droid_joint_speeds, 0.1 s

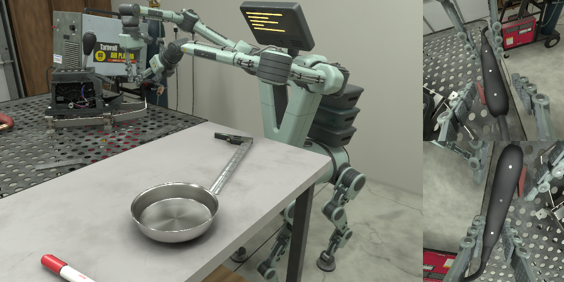R joints 130 42 -118 75 -63 97 -81, 601 -301 106, 0 1 -100, 95 30 1, 28. L joints 105 15 -91 86 111 -40 172, 580 -225 103, 18 -79 -59, -97 -23 0, 66. Torso joints 236. Camera 1043 986 400, -48 -78 -39, -85 52 1

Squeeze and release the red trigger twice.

[-0.04, 0.06, -0.02, -0.02, -0.04, -0.03, -0.08, 1.00, 0.14, 0.27, 0.06, 0.21, 0.16, -0.13, -0.04, 0.43, -0.003]
